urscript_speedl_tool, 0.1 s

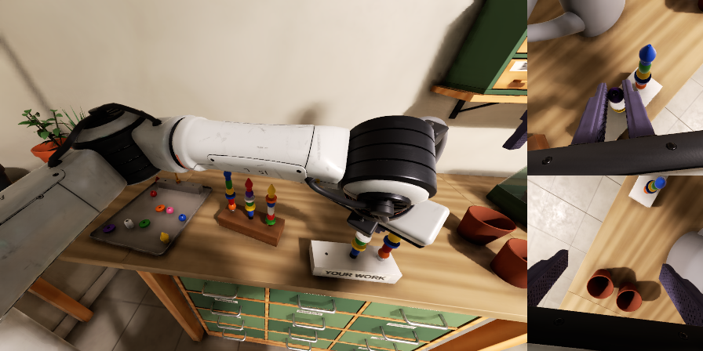R 418 116 192, 0 100 0, -24 0 97, 128. L 216 279 236, 45 79 43, 69 0 -72, 21. Base. Head 6 35. Camera 443, 0 57 82, 100 0 0

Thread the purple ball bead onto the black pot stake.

speedl(in_tool([0.000, 0.000, 0.000, 0.00, 0.00, 0.00]), a=5) # right
rq_move(0) # right
speedl(in_tool([-0.036, -0.001, 0.049, 0.00, 0.00, 0.00]), a=5) # left
rq_move(254) # left
set_base([0.000, 0.000, 0.00])
set_head([0.00, 0.00])
